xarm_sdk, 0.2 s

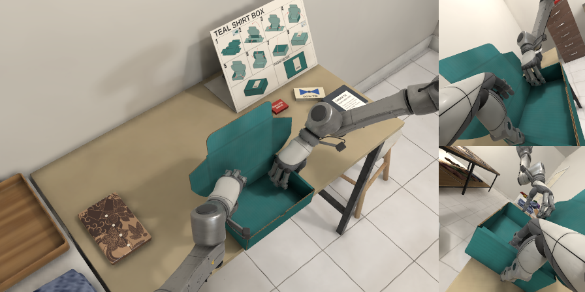R 622 -130 33, 0 21 -98, 1 98 21, 31, tips 12 11 136, 24 56 133, 6 61 134, -11 64 131. L 640 55 106, 19 -33 -93, -51 77 -37, 82, tips 10 0 134, 25 -98 136, 6 -98 135, -11 -98 132. Base. Camera 151 529 1148, 49 -41 -77, -64 -77 1
right.set_servo_cartesian([622.2, -130.3, 33.0, 168.1, -0.3, 179.4])
right.set_gripper_position(256)
right.move_thumb(11.9, 11.0, 136.2)
right.move_index(24.1, 55.8, 133.3)
right.move_middle(6.2, 61.0, 133.8)
right.move_ring(-10.8, 64.0, 130.8)
left.set_servo_cartesian([640.1, 54.8, 105.5, -158.0, -1.4, -147.0])
left.set_gripper_position(672)
left.move_thumb(10.3, 0.5, 133.6)
left.move_index(25.1, -97.5, 135.5)
left.move_middle(6.3, -98.0, 134.8)
left.move_ring(-11.4, -97.9, 131.5)
base.move(0.0, 0.0, 0.0)

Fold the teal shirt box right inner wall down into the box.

right.set_servo_cartesian([620.8, -121.9, 34.6, 167.4, -0.4, 179.9])
right.set_gripper_position(135)
right.move_thumb(17.2, 48.7, 130.5)
right.move_index(24.0, 55.7, 133.2)
right.move_ring(-10.8, 63.8, 130.7)
left.set_servo_cartesian([638.5, 45.9, 104.2, -156.5, -2.2, -146.7])
left.set_gripper_position(556)
left.move_thumb(15.4, -32.2, 132.6)
left.move_index(25.0, -97.2, 135.4)
left.move_ring(-11.4, -98.0, 131.5)
